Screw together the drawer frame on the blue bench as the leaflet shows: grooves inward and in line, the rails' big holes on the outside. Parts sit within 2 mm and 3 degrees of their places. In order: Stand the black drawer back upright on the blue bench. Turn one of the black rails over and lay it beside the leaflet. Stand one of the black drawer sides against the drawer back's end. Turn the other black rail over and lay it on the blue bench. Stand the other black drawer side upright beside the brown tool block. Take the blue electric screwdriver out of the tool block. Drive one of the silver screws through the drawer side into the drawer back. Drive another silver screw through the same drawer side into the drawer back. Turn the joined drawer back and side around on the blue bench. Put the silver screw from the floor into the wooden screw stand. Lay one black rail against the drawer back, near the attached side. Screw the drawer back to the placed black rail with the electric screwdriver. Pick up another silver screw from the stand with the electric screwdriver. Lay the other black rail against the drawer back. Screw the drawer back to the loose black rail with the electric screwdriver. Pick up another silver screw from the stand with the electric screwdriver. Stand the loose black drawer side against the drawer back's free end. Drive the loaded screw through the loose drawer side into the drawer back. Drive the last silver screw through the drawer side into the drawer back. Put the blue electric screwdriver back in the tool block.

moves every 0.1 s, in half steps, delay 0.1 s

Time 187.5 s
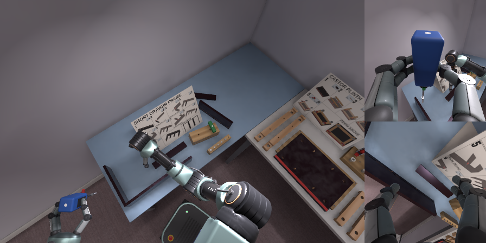C566 R458752310503600501509499600106t500438646i512561647m488561647e519716266 L410670250503506600600507497035t500526645i512474646m488474646e454719152

R576530440498438501500t500505500i500489500m500488500 L448568502478484453500
R571544444498442501500t500506500i500489499m500489499 L445570500477482451500
R566550449499448503500t500507500i500489495m500489495 L445572497476480449500
R560548454499454503500t500508500i500488490m500488489 L448570494479478450500
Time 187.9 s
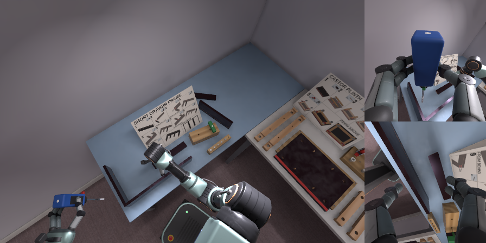C566 R473758298501600500466500594085t500445646i512548647m488548647e534722254 L399685251497521598597476508035t500526645i512474646m488474646e451719152

R545538465498466501500t500509499i500487485m500487485 L450572488479476450500
R532526478500478500500t500509495i500490488m500490488 L451570486480476452500
R515512489500488500500t500509492i500497494m500497494 L452570483480474454500
Rt500509489i500498498m500498498 L453572480479472457500
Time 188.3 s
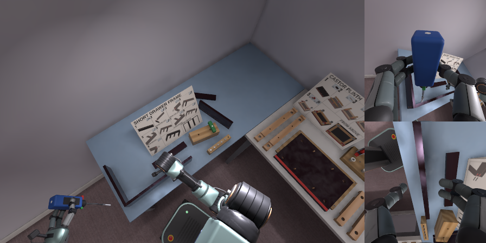C566 R482765291500600500444500583062t500454645i512533635m488533634e546723245 L389698249493535593582449526035t500526645i512474646m488474646e447717151

Rt500511490i500501499 L458572478480472458500
Rt500512497i500495498m500494498 L464574475483472459500
Rt500497503i500499500m500499500 L469576472485474463500
R504498500t500498499m500501500 L473578471485474467500
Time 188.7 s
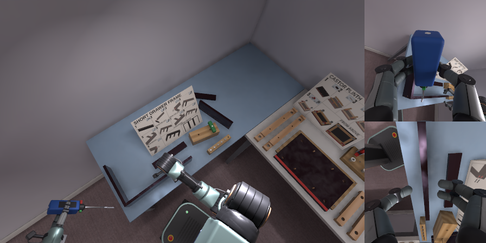C566 R483766290500600500441500581044t500469633i512530630m488529630e546723245 L378717245489552584552431550035t500526645i512474646m488474646e444716150

Rt500499495 L475580470485474467500
Rt500508495i500494498m500495498 L477582466485472467500
Rt500500498i500501500m500501500 L480582463485472469500
Rt500503499i500497499m500497500 L485578463484474470500
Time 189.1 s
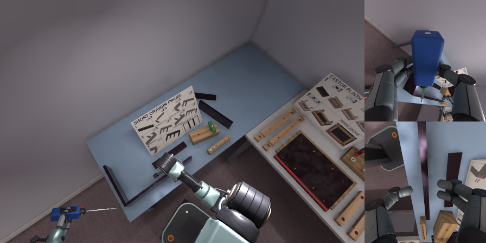C566 R483766290500600500442500581043t500469631i512529631m488529630e547723245 L372735238488564576523428565035t500526645i512474646m488474646e443716149

Rt500498499i500503501m500503501 L489580459484474470500
L490578456485472472500
L494578454485472472500
L497578451483470473500
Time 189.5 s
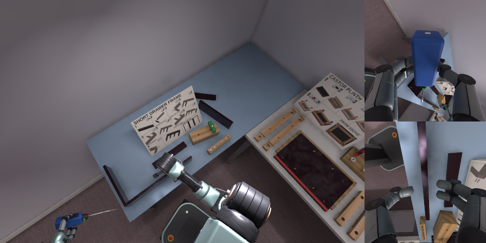C566 R483766290500600500442500581041t500470630i512528630m488528630e547723245 L369750231489573567499432573035t500526645i512474646m488474646e443715148

Ri500501500 L499572452484472475500
L505572449484472475500
L509564454484474476500
L514558460486476480500
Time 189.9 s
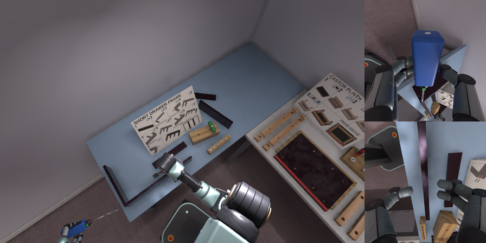C566 R483766290500600500442500581044t500469630i512530631m488530630e547723245 L369769220492583555467446577035t500526645i512474646m488474646e442715148

L521544475489480485500
L527532487490486489500
L529516502495492494500
L528506507498496496500
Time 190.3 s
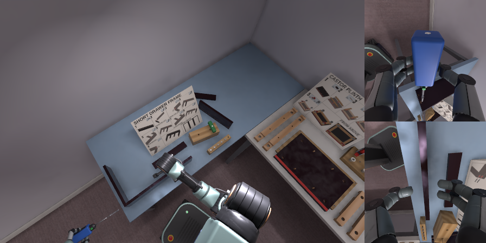C566 R483766290500600500442500581044t500469630i512530631m488530630e547723245 L372780213495588547450457576035t500526645i512474646m488474646e444716148

L522500509499498498500
L515496508
L509496505
L504496500
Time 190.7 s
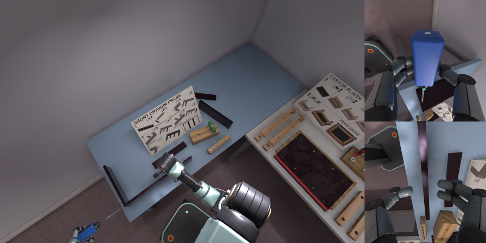C566 R483766290500600500442500581044t500469630i512530631m488530630e547723245 L376781215495589545448459575035t500526645i512474646m488474646e447717149

hold
hold
R502512499t500503499i500498499m500499500
R502528499t500511497i500492498m500493498
R503552496t500504499i500498499m500498499
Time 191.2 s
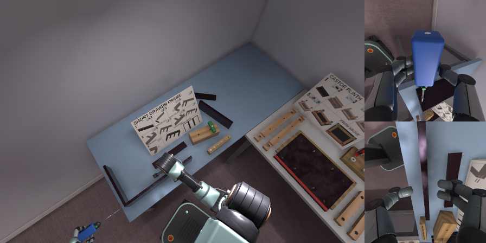C566 R483767290500600500442500581043t500469630i512530631m488530630e547723245 L377781215496589545448459575035t500526645i512474646m488474646e447717149

R501568497t500510497i500492498m500492498
R501578497t500497501i500501501m500500501
R502576499t500502500i500496500m500496500
R502572499t500495502i500503502m500502502
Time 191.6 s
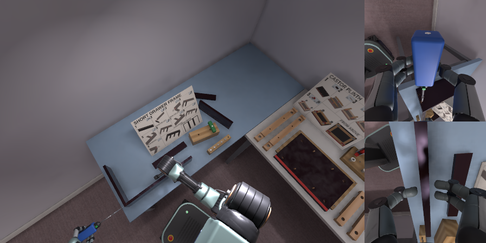C566 R482780290500600500442500581028t500478627i512523629m488524629e547723244 L377781215496589545448459575035t500526645i512474646m488474646e447717149

R503562501i500502501m500502501
R503550501
R502536499
R502522499
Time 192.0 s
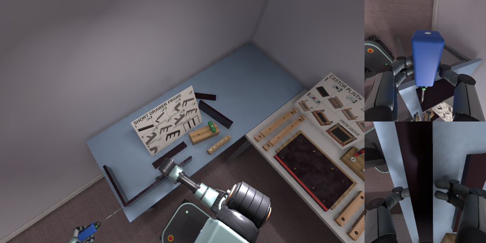C566 R483794290500600500442500581035t500473629i512525630m488525630e547723245 L377782215496589545448459575035t500526645i512474646m488474646e447717149

R502512499
hold
R504500498
Rt500506500i500496500m500496500
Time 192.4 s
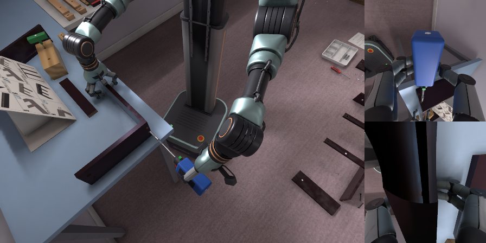C560 R412662385500600500427500432035t500473629i512526631m488526630e448587454 L500646290456589490432459439035t500526645i512474646m488474646e557582368

Ri500495500m500495500
Ri500495500
Rt500503500i500495500m500495500
Ri500495500m500495500
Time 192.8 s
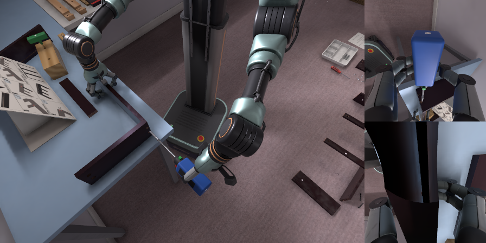C560 R412662385500600500427500432026t500478629i512522630m488522630e448587454 L500646290456589490432459439035t500526645i512474646m488474646e557582368

Rt500502500i500495500m500495500
Rt500502500i500495500m500495500
Rt500503500i500495500m500495500
Rt500504500i500495500m500495500
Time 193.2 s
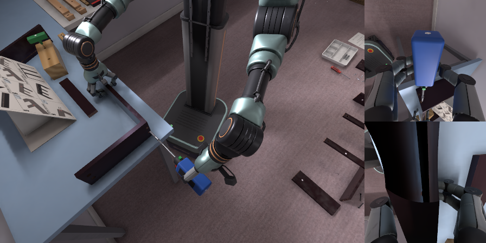C560 R412662385500600500427500432019t500480629i512516630m488516630e448587454 L500646290456589490432459439035t500526645i512474646m488474646e557582368

Rt500504500i500495500m500495500
Rt500504500i500495500m500495500
Rt500503497i500497498m500497498
Rt500512492i500490494m500490494
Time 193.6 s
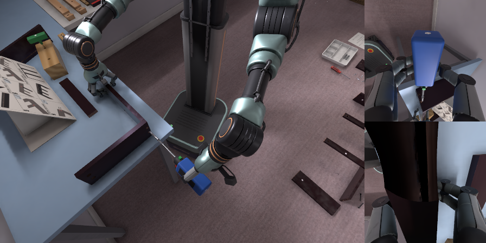C560 R412662385500600500427500432012t500483630i512512631m488512631e448587454 L500646290456589490432459439035t500526645i512474646m488474646e557582368

Rt500520485i500484489m500484489
Rt500522484i500482488m500483488
Rt500523484i500481488m500481488
hold
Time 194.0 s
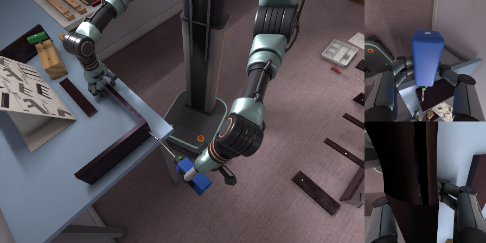C560 R412662385500600500427500432009t500485629i512511630m488511630e448587454 L500646290456589490432459439035t500526645i512474646m488474646e557582368

hold
Rt500522483i500480487
hold
hold
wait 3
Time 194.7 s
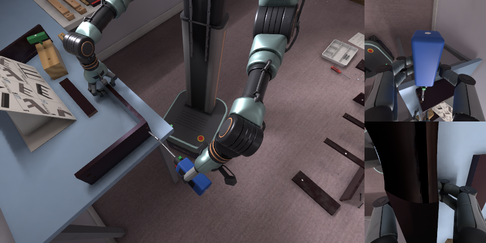C560 R412662385500600500427500432009t500485629i512511630m488511630e448587454 L500646290456589490432459439035t500526645i512474646m488474646e557582368

R498500501
R497500499
hold
hold
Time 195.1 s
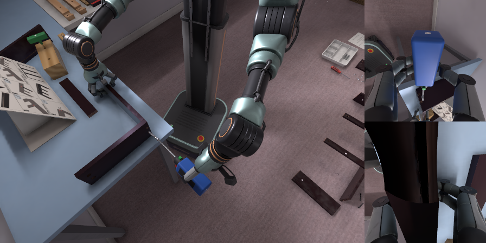C560 R412662385500600500427500432009t500485629i512511630m488511630e448587454 L500646290456589490432459439035t500526645i512474646m488474646e557582368

R499506503501500497500
R500512506
R503520510503500497500
R504528511
